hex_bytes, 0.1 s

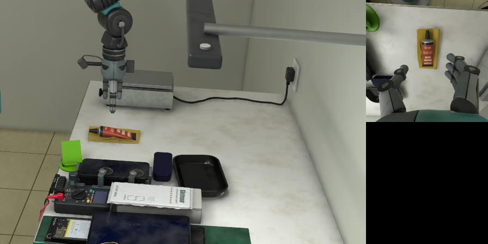R -137 677 1496, 0 100 0, -11 0 99, 73, tips 0 -44 121, 19 43 123, 0 43 123, -19 43 123. Camera 787, 3 44 90, 100 -8 0

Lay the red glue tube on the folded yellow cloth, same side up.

done
